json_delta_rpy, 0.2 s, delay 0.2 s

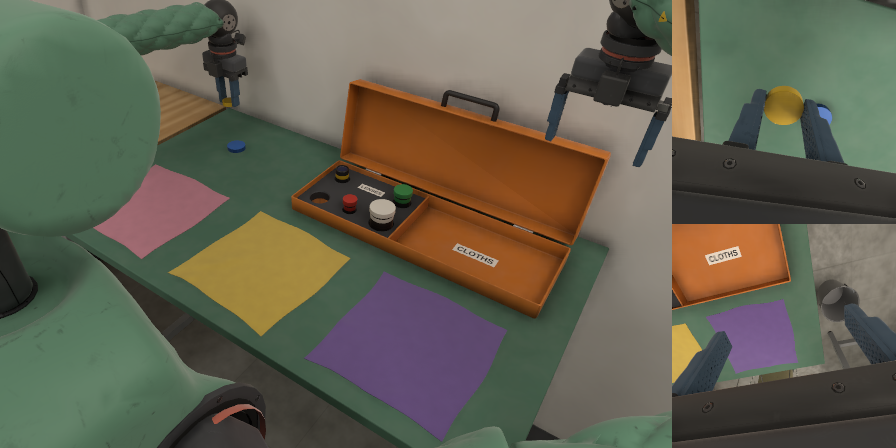R 732 -265 340, 0 0 -100, 0 -100 0, 110. L 880 627 99, 0 0 -100, 0 -100 0, 35. Camera -16 -333 714, 64 44 -63, 57 -82 1

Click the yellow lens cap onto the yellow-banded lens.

{"right": {"position": {"x": 0.0, "y": 0.1, "z": 0.0}}, "left": {"position": {"x": -4.2, "y": -37.9, "z": -0.1}, "grip": 0.23}}
